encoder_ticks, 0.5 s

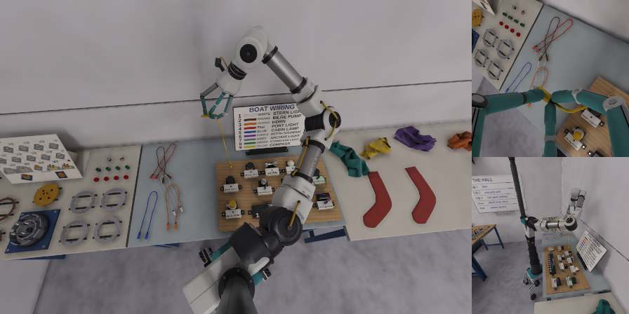R joints 110 66 -72 92 -65 98 -24, 491 -254 525, 25 43 -87, -43 -75 -50, 9, tips 0 -15 199, 8 4 199, -8 5 198. Torso joints 451. Base. Camera 31 -48 1104, 38 -27 -89, -59 -81 0
3297,2799,1225,3093,1308,3165,1772,9,0,-15,199,8,4,199,-8,5,198,451,0,0,2048

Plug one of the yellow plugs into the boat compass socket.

3297,2799,1225,3092,1308,3165,1772,0,0,-15,199,2,3,197,-3,4,197,451,0,0,2048
